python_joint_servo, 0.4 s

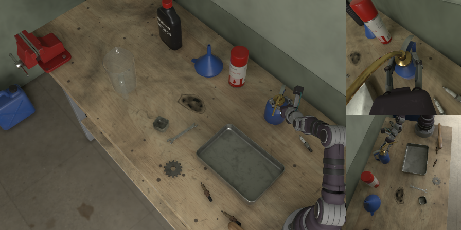R joints 3 52 14 95 -1 -22 165, 438 79 109, 81 21 -54, 26 -97 1, 39. Camera -372 310 1278, 53 10 -84, 8 -99 -6
arm.servo_j([0.050, 0.903, 0.251, 1.659, -0.016, -0.386, 2.880])
arm.gripper.move(0.039)

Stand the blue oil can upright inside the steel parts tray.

arm.servo_j([0.055, 0.873, 0.255, 1.663, -0.014, -0.361, 2.884])
arm.gripper.move(0.000)
